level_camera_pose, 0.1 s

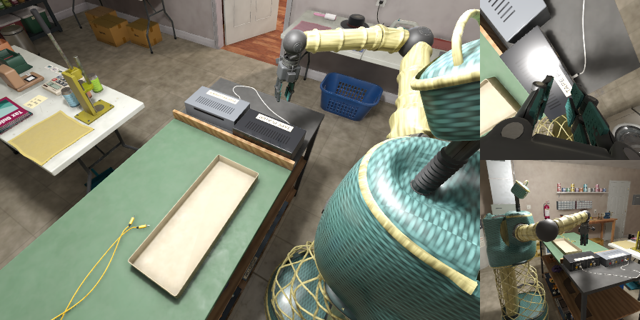R 190 672 914, -6 100 -2, 99 6 16, 34. Base. Camera 919, 0 78 63, 100 0 0
R548668478494600498599506516034 B500500500

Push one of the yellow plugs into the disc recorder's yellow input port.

R538664471489599506595508532034
